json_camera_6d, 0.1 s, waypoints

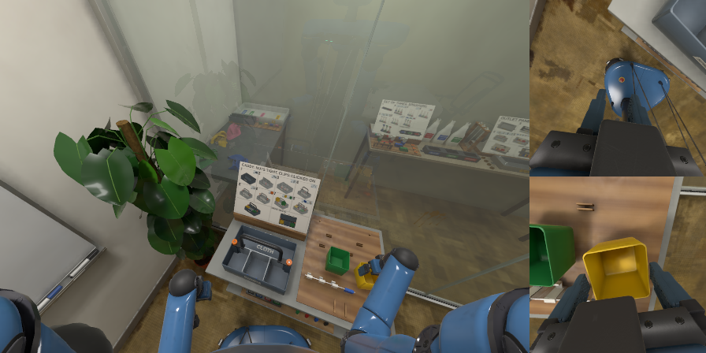R 469 419 764, 1 64 77, 100 7 -7, 94. L -235 460 677, 0 67 74, 100 -7 7, 36. Base. Camera 994, 0 -71 -71
{"right": {"position": [0.469, 0.419, 0.764], "rotation": [0.097, -0.769, 0.632, 0.995, 0.066, -0.072], "gripper": 0.094}, "left": {"position": [-0.235, 0.460, 0.677], "rotation": [-0.099, -0.736, 0.670, 0.995, -0.071, 0.069], "gripper": 0.036}, "base": [0.000, 0.000, 0.000]}

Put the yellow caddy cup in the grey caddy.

{"right": {"position": [0.470, 0.419, 0.763], "rotation": [0.117, -0.768, 0.630, 0.993, 0.082, -0.084], "gripper": 0.054}, "left": {"position": [-0.235, 0.460, 0.677], "rotation": [-0.093, -0.739, 0.667, 0.996, -0.066, 0.065], "gripper": 0.036}, "base": [0.000, 0.000, 0.001]}
